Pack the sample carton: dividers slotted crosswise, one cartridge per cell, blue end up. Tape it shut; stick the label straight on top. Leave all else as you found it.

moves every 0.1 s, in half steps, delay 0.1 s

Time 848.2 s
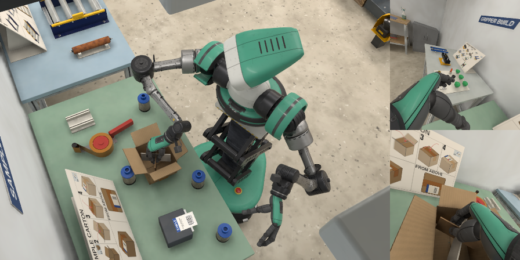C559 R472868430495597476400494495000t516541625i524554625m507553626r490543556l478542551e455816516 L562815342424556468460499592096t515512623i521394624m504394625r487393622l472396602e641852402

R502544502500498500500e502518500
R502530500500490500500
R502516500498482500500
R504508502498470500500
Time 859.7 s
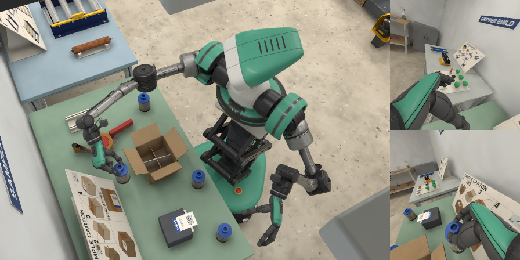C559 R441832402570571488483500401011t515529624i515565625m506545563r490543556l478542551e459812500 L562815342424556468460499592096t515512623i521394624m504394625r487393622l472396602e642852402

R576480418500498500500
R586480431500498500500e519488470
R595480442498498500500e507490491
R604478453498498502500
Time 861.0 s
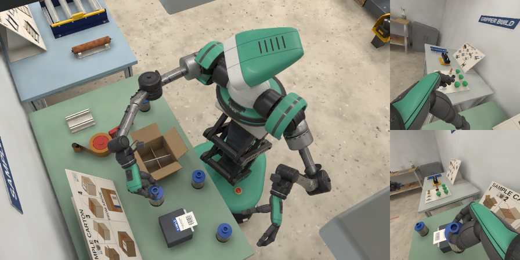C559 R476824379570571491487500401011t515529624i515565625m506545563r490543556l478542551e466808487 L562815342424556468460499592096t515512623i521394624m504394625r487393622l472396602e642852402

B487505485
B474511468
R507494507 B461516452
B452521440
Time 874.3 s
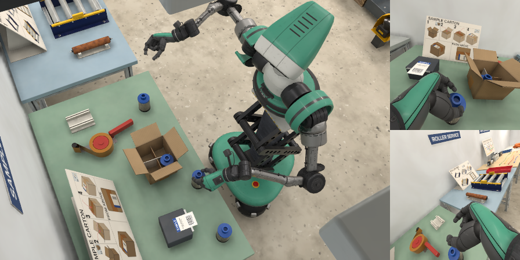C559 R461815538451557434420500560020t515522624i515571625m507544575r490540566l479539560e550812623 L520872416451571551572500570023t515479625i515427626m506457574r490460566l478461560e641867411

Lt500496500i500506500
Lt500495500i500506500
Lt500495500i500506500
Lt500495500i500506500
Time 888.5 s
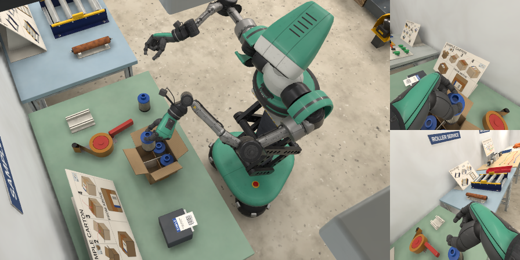C559 R461815538451557434420500560020t515522624i515571625m507544575r490540566l479539560e550812623 L463828439430571504507501600011t515472624i515436626m507455562r490457556l478458551e568832430

L500536500500498500500
hold
L500498500500500500500
hold
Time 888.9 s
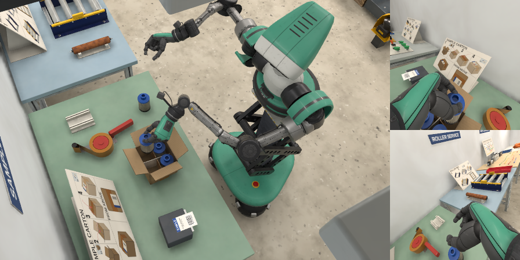C559 R461815537451557434420500560020t515522624i515571625m507544575r490540566l479539560e550812623 L462837441429571503505501600011t515472624i515436626m507455562r490457556l478458551e568836432

L501502498
L498522496499500502500
L495542493497500500500
L490552497
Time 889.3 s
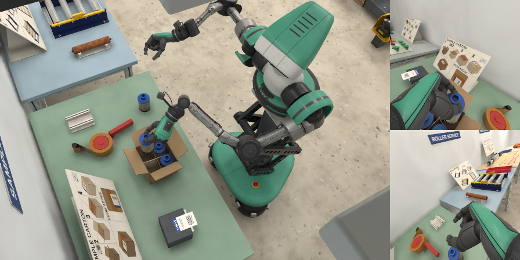C559 R461815538451557434420500560020t515522624i515571625m507544575r490540566l479539560e550812623 L462838441429571503506501600011t515472624i515436626m507455562r490457556l478458551e569837432

L486548502
L483544505e501508506
L486544504
L492544501499500502500
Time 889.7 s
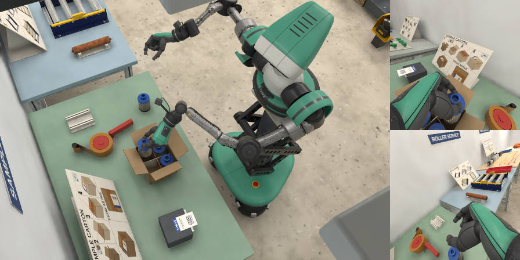C559 R461815538451557434420500560020t515522624i515571625m507544575r490540566l479539560e550812623 L459848440429571503506502600011t515472624i515436626m507455562r490457556l478458551e569840433

L497544500
L501548498t503486496
L503550500
L503554500
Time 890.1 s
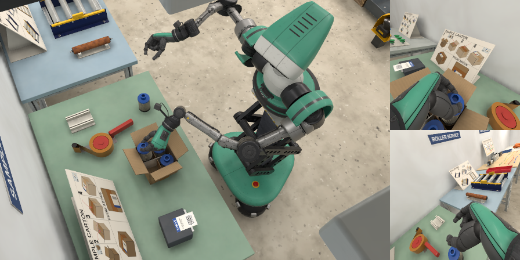C559 R461815538451557434420500560020t515522624i515571625m507544575r490540566l479539560e550812623 L458859441429570503506502600011t515472624i515436625m507455562r490457556l478458551e571844434

L504554498
L502546497
L501536498e506506499
L500520500
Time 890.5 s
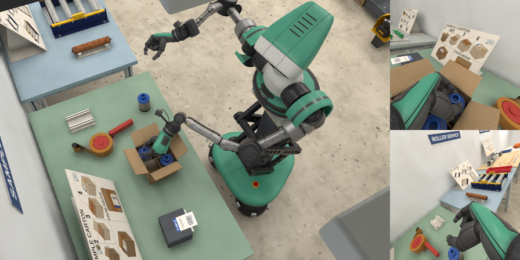C559 R461815538451557434420500560020t515522624i515571625m507544575r490540566l479539560e550812623 L459868440429570503506502600011t516472624i515436625m507455562r490457556l478458551e573848435

hold
hold
hold
R491534495504486498500t500497500i500503500 Lt501490498i502511497
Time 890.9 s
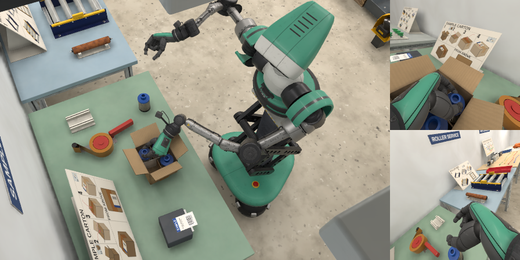C559 R461815538451557434420500560020t515522624i515571625m507544575r490540566l479539560e550812623 L459871441429570503506502600011t516472624i515436625m507455562r490457556l478458551e573847435

R482568491507472498500t500494500i500506500 L500498500t500496499i501504499
R475590490510464497500 L500482500t500501500i500499500
R476590489510464497500 L500458500t500501500
R477588487510464497500 L500428500t500501500i499498500
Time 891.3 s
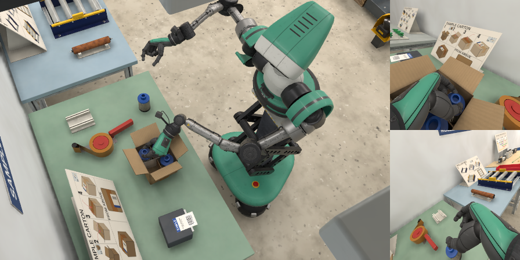C559 R459826536462561430412499547028t515518624i515576625m507544575r490540566l479539560e552812623 L459870440429571503506502600013t516473624i515435626m507455562r490457556l478458551e573847435

R479588488508464496500 L507410498t500503500i500496500m500500501r500501501l500500501
R476588489508464496500 L521412486t500504500i500494500m500501505r500502504l500502504
R476590489510464497500 L539424470m500501506r500501503l501503504e514488457
R476588486510464497500 L560444453500498503500t499502500m499500506r500501506l500501503e533504439
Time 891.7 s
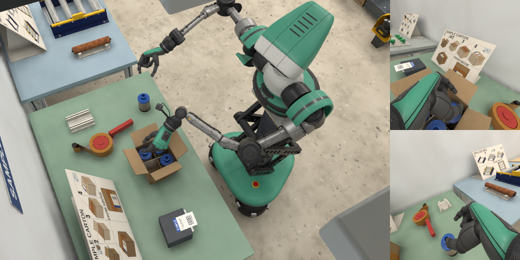C559 R454844533482566427403499523029t515517624i515577625m507544575r490540566l479539560e549812622 L460854440429570503506502600018t516476624i515431626m507456564r490458557l478459552e572843432

R480582487510466497500 L576456443501496506500m499500506l500500502e549516432
R486552492506478499500 L585466435501496506500m500500505l500500502e559522432
R494520498 L589468433m500501503r500500502e565520434
L591470434500498503500m500500502r500500502l501500502e568516437
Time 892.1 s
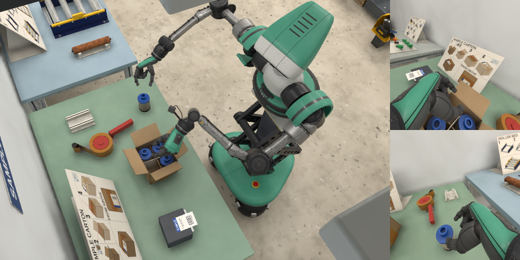C559 R450860531500571429400500501029t515517624i515577625m507544575r490540566l479539560e541813618 L476843427427568501504502600020t515478624i515429626m506456573r490459563l478460556e583846416

L591470434501496506500r500500502e570512441
L589470433l500500502e575508444
R500500500 L588470432502496504500r500501501e577504449
L589470433502496504500e581500452
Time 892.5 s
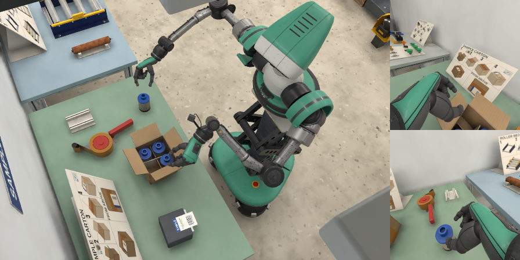C559 R451860531499571429400500501029t515517624i515577625m507544575r490540566l479539560e541813618 L494837414425566500502502600020t515478624i515429626m506457574r490459565l478460558e598848405

L589470433499496504500e585496455
L589470433499498504500l501501501e589492459
L589470433500498503500e591488463
L589470433502496504500e597484468
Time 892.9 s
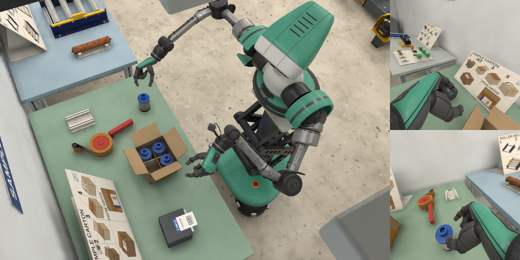C559 R451860531499571429400500501029t515517624i515577625m507544575r490540566l479539560e541813618 L509831402423563499500501600020t515478624i515429626m506457574r490460566l478461559e611847398

L589470433501496506500e601476473
L588470434499496504500e607472478
L589470436500496503500e611466486
L591468434502496504500
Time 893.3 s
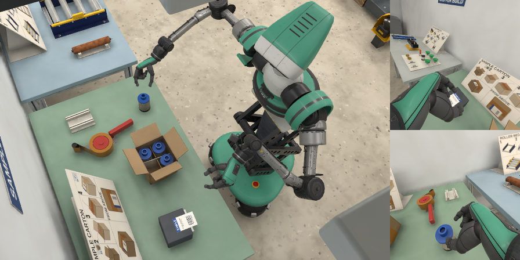C559 R451860531499571429400500501029t515517624i515577625m507544575r490540566l479539560e541813618 L527825388421561498497501600020t515478624i515429626m506457574r490460566l479461560e632843392

L589468436
L587468436499498504500
L583470438499496504500
L555482457
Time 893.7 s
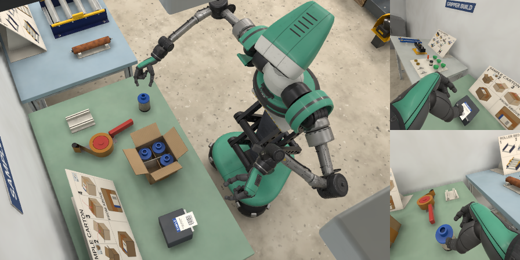C559 R451860531499571429400500501029t515517624i515577625m507544575r490540566l479539560e541812618 L546817374418558497496500600020t515478624i515429626m506457574r490460566l479461560e654842395

L523492480
hold
hold
hold
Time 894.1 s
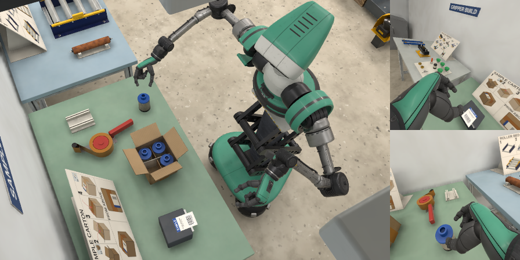C559 R451860531499571429400500501029t515517624i515577625m507544575r490540566l479539560e541813618 L551816370418558496495500600020t515478624i515429626m506457574r490460566l479461560e655843396

R501514483
R500528464
R499538456 L500500500
R497534459
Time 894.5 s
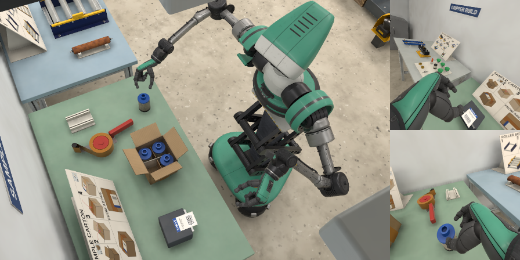C559 R451864526499571429400500501029t515516624i515577625m507544575r490540566l479539560e537813615 L551816370418557495494500600020t515478624i515429626m506457574r490460566l479461560e655843396

R499530466
R501524473
R501514486
R499506494
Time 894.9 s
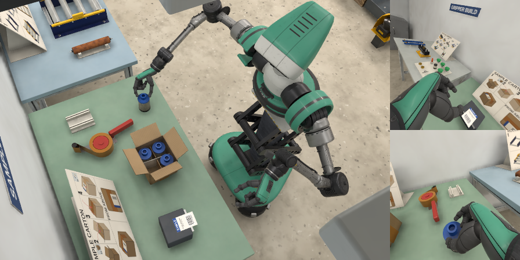C559 R450870520499571429400500501029t515516624i515577625m507544575r490540566l479539560e533815612 L551816370418558495494500600020t515478624i515429626m506457574r490460566l479461560e655843396

hold
hold
hold
Rt500506500i500495500
hold
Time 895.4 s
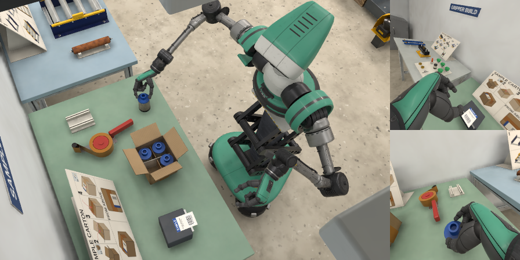C559 R450870520499571429400500501027t515518624i515576625m507544575r490540566l479539560e533815612 L551816370418557495494500600020t515478624i515429626m506457574r490460566l479461560e655844397

Ri500495500
Rt500504500i500496500
Rt500504500i500496500
Rt500504500i500496500
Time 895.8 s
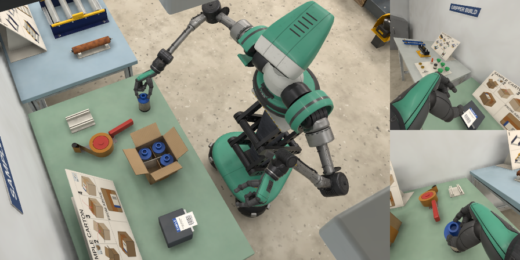C559 R450870520499571429400500501018t515524624i515570625m507544575r490540566l479539560e533815612 L551816370418557495494500600020t515478624i515429626m506457574r490460566l479461560e655844397

Rt500504500i500496500
Rt500504500i500496500
Rt500505500i500495500
Rt500501500i500499500
Rt501506498i501494498m500500498r500500499l500501499
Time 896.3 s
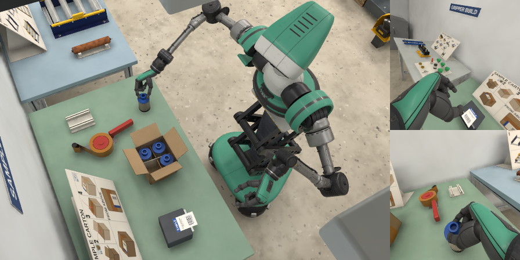C559 R450870520499571429400500501013t515527625i515567626m507544575r490540566l479539560e533815612 L551816370418557495494500600020t515478624i515429626m506457574r490460566l479461560e655844397

Rt501512497i502489497m500500497r500500497l500500498
Rt501515496i502486496m500500497l501500497
Rt501514496m500500497r500500497l501500497
R501482498t501514496m500500497r500500497
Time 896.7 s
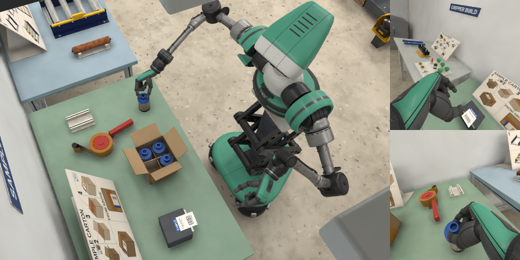C559 R450870520499571429400500501011t515529624i516566625m507544572r490540563l479539557e533815612 L551816370418558495494500600020t515478624i515429626m506457574r490460566l479461560e655844396

R501452498i502486496m500500497r500500497l500500498
R501426486500502500500m500500497r500500497l500500498
R505420465500504500500
R507422439500508500500m500500497r500501497l500501498
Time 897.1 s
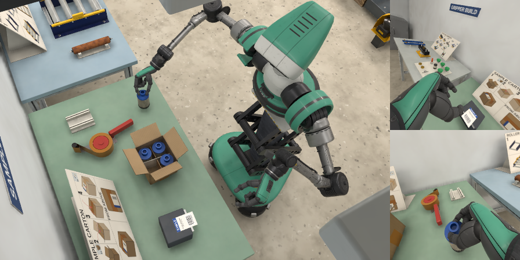C559 R450860518498571429400500502011t515529624i516566625m507544568r490540560l479539554e534814613 L551816370418557495494500600020t515478624i515429626m506457574r490460566l479461560e655844397

R508426422500512500500e465486470
R508428412500514500500t502513496m500500497l500501498e455482457
R510426411500514500500m500500497r499501498
R511430409500514500500
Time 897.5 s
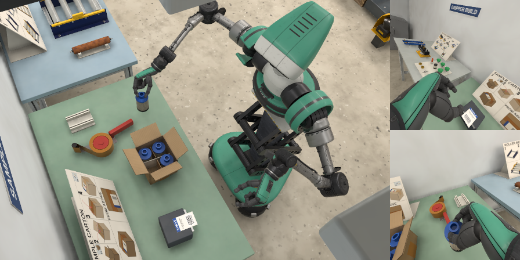C559 R452846502493571429401500510011t515529624i516566625m507544564r490541557l479540552e528811607 L551816370418558495494500600020t515478624i515429626m506457574r490460566l479461560e655844396

R511430409500514500500
R512432408500514500500m500501499r500502499l500501499
R515436407502514501500
R516446406502514501500e460466412
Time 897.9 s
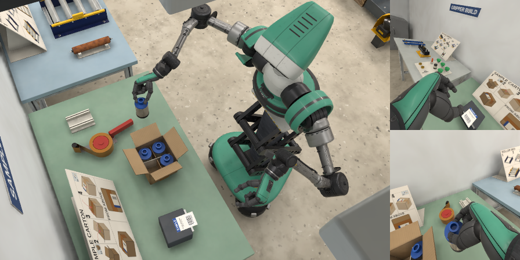C559 R454830482485571431402501521011t515529624i516566625m507545562r490543556l478541551e515806590 L551816370418558495494500600020t515478624i515429626m506457574r490460566l479461560e655844396

R518452404500514500500
R522460402500516500500
R527470402500516500500
R530480398499514502500e485482394
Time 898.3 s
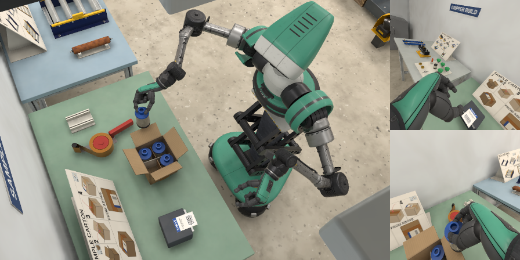C559 R457823465479571433405501530011t515529624i516566625m507545562r490543556l478541551e510801575 L551816370418558495494500600020t515478624i515429626m506457574r490460566l479461560e655844396

R532494398499514502500e493484390
R535504395500514503500e501488386
R539512393502514501500e511494381
R537518399500514500500e518500384
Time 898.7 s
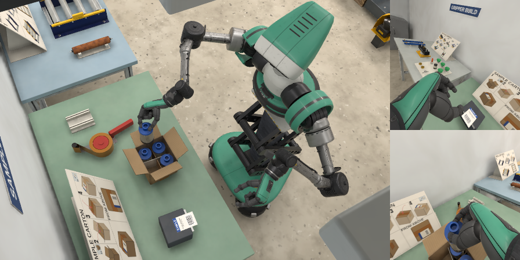C559 R464822444473571435408500539011t515529624i516566625m507545562r490543556l478541551e508798553 L551816370418558495494500600020t515478624i515429626m506457574r490460566l479461560e655843396

R535524411500512500500t503513497e524504396
R525542436500510500500e520516427
R515558466e510526462
R504554488e502524484
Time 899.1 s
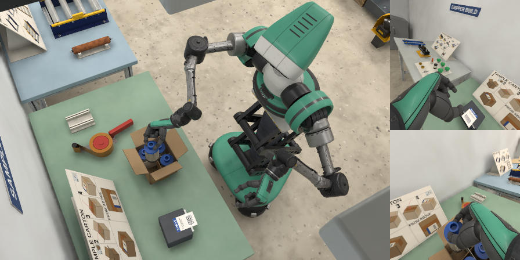C559 R469829427468571437411500546012t516529624i516565625m507545562r490543556l478541551e512799532 L551816369418558495494500600020t515478624i515429626m506457574r490460566l479461560e655844396

R500532500
R502508501
hold
hold
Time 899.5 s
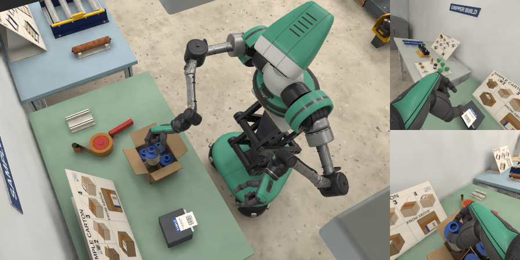C559 R470835427468571437411501546012t516529624i516565625m507545562r490543556l478541551e512803530 L551816370418558495494500600020t515478624i515429626m506457574r490460566l479461560e655844397

R502520501500500503500
R503542500
R502554494
R500548487
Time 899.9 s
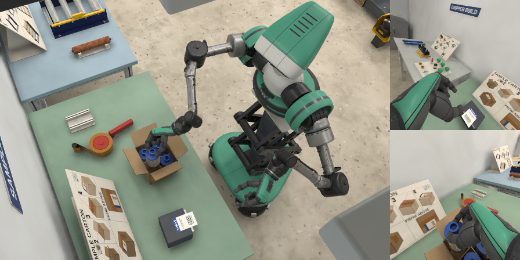C559 R470842426467571437411499546012t516529624i516565625m507545562r490543556l478541551e512806529 L551816370418558495494500600020t515478624i515429626m506457574r490460566l479461560e655844396

R497544485e507516482
R498542486
R498542493
R501544498
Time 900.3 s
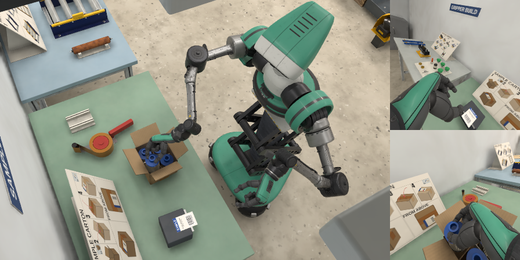C559 R469849423467571437411499546012t516529624i516565625m507545562r490543556l478541551e513809526 L551816370418558495494500600020t515478624i515429626m506457574r490460566l479461560e655844396

R500548503
R502550504
R502554504e502520497
R502552504
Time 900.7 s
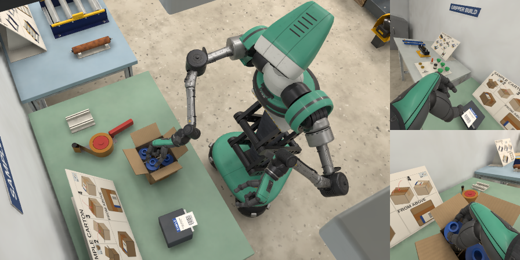C559 R469860424467571437411499546011t516529624i516565625m507545562r490543556l478541551e514814526 L551816370418558495494500600020t515478624i515429626m506457574r490460566l479461560e655844396

R503544502
R503536502
R502520501e500520500
hold
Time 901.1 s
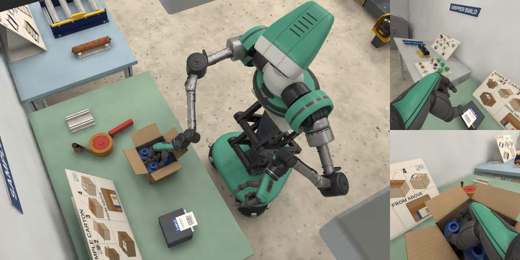C559 R470868424467570437411499546012t516529624i516566625m507545562r490543556l478541551e514819525 L551816370418558495494500600020t515478624i515429626m506457574r490460566l479461560e655844396

R499500502502500501500
R500500500
hold
Rt500507498i501493498 L493506505500508500500t500502500i500498500
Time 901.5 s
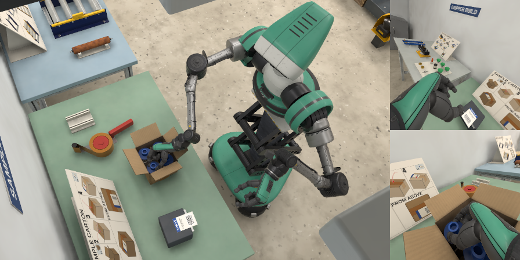C559 R469869424466571438411498546011t517529624i516566625m507545562r490543556l478541551e514819525 L551816370418557495494500600020t515478624i515429626m506457574r490460566l479461560e655844396

Rt499500500i500499500 L477516513498524499500
R500488500t500499500i500501500 L465522518497536498500
R500468500t500498500i500501500 L461524520497542498500
R499438502t500498500i500502500 L463524521496542499500
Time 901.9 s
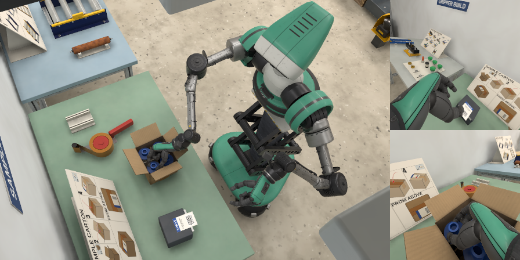C559 R470867424466571438411499546014t516527624i516567625m507545562r490543556l478541551e514819525 L547819373419559509512501599023t515480624i515427626m506456574r490460566l479461560e655846397

R499412504t500497500i500503500e493458512 L463526521494542498500e502500501
R493408518500494500500t500496500m500499504r500498504l500499503e485452534 L461526523494542498500
R485428544500486500500i500502500m500498507r500499503e475462567 L461524523497542498500
R477460574500478497500t499498500m500499508r500498507l501498506e468478605 L459524523497542498500
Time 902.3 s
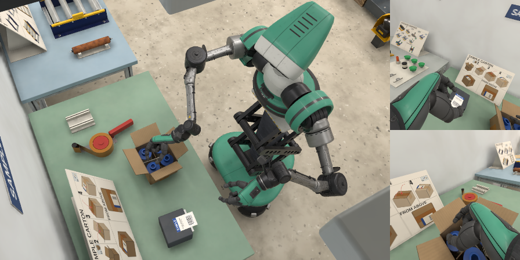C559 R469851426468571437410498544019t516523624i516570625m507544564r490542558l478541552e512812528 L539825378426561530540503592023t515480624i515427626m506456574r490460566l479461560e654846398

R470484599500472497500m499500506r500499504l501499504e471488633 L457524525497542498500
R467496612498466499500m499500505r500500504l500500502e481494649 L457524525496542499500
R466502616498464499500m500500502r500500502l500500502e496498653 L460524524496542499500
R468504618500464497500m500500502r500500502e511502647 L460526524497542498500
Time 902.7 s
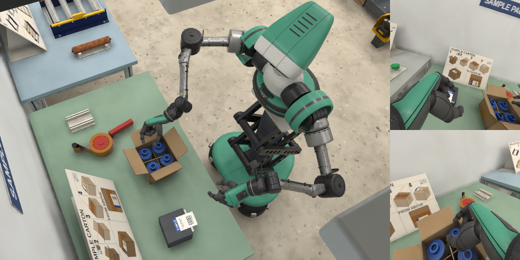C559 R463848449484571431402499522020t515522624i516571625m506543573r490541563l478540557e507809561 L530831384441563550567504574023t515480624i515427626m506456574r490460566l479461560e649843394

R466502616500464497500r500500502e524500637 L460524522497542498500
R465502615501464498500r500500502l501500501e532498620 L457524522495540496500
R463504617501464498500r500499501l501500501e538498607 L457526525494540498500
R472502593498472499500r500499501e533496577 L457524525496542499500
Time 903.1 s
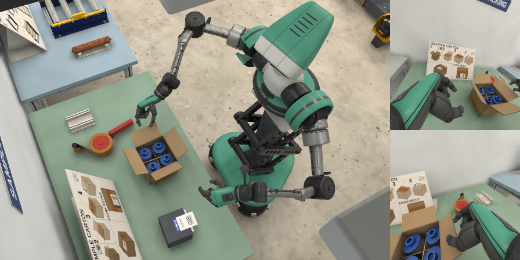C559 R457849472502571430400500498020t515522624i516571625m506543574r490541566l479539559e513809585 L523836389459566563586504552023t515480624i515427626m506456574r490460566l479461560e636844393

R484500549l500500501 L459526523497542498500
R496498512500494500500 L459524523497540498500
L459528523497540498500
L457526525496540499500
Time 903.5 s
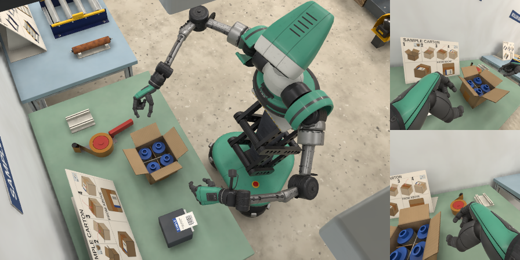C559 R455849478507571430400500491020t515522624i516571625m506543574r490540566l479539560e516808590 L515842394480567571597503525023t515480624i515427626m506456574r490460566l479461560e620845394

L456524526494540498500
L458524528494540498500
L458524528495540496500
L458524528497542498500
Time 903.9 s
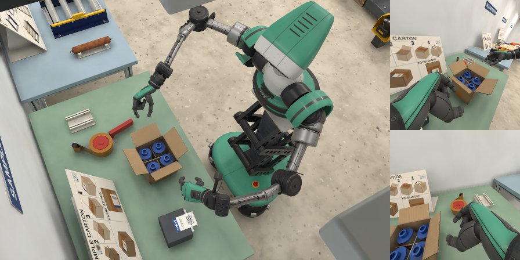C559 R455849478507571430400500491020t515522624i516571625m506543574r490540566l479539560e516808590 L508847399499569572600502500023t515480624i515427626m506456574r490460566l479461560e606842397

L455524528496542499500
L466520524496532499500
L483510512
hold
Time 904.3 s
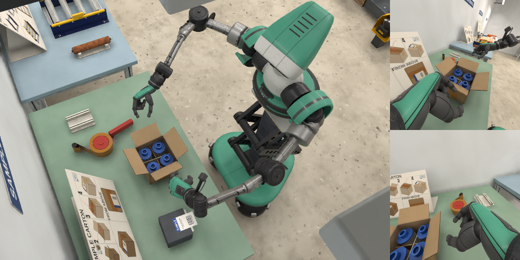C559 R455849478507571430400500491020t515522624i516571625m506543574r490540566l479539560e516808590 L501852404518570569597500474023t515480624i515427626m506456574r490460566l479461560e586831405

hold
L501500498500500500500
hold
hold
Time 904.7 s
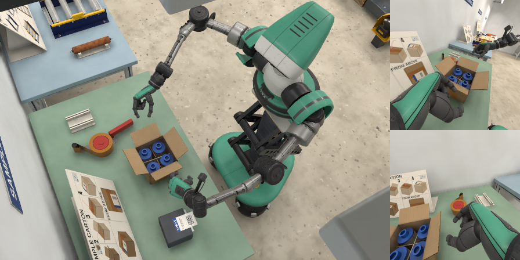C559 R455849478507571430400500491020t515522624i516571625m506543574r490540566l479539560e516808590 L502852404518570569597500474023t515480624i515427626m506456574r490460566l479461560e586830404

hold
B505502500
B513506499
B520509498
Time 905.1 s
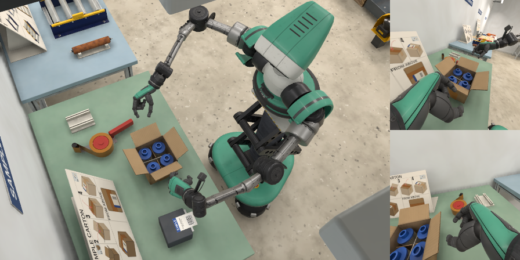C559 R454848477506571429400500491020t515522624i516571625m506543574r490540566l479539560e514808589 L501851403518571568597500474023t515480624i515427626m506456574r490460566l479461560e585830403

B522510498
B519508499
B511504499
hold
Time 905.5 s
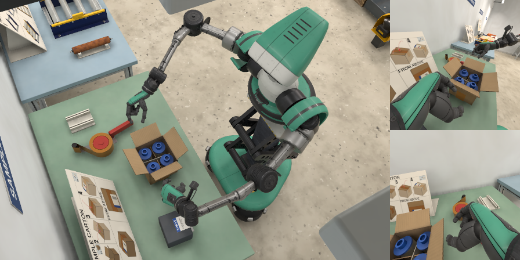C559 R448850470507571430400501491020t515522624i516571625m506543574r490540566l479539560e510808583 L494853396519570569597500474023t515480624i515427626m506456574r490460566l479461560e580830397

hold
hold
hold
L498504496
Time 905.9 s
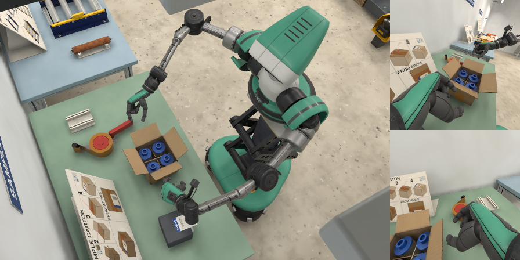C559 R449849472506571430400500491020t515522624i516571625m506543574r490540566l479539560e510808583 L495851397518571568597500474023t515480624i515427626m506456574r490460566l479461560e579830397

hold
hold
hold
hold
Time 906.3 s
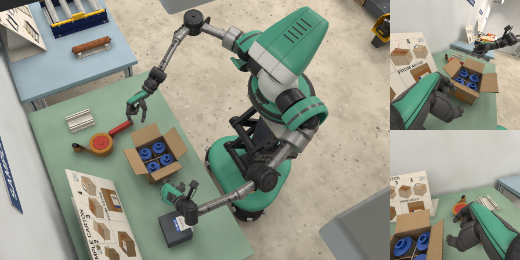C559 R449849471506571430400500491020t515522624i516571625m506543574r490540566l479539560e510808583 L495851397518571568597500474023t515480624i515427626m506456574r490460566l479461560e579830397

hold
R501538498t500505500i500496500 L498538499
R502570497t500510500i500490500 L501568498
R504564498t500504499i500497499r500500499 L500562500
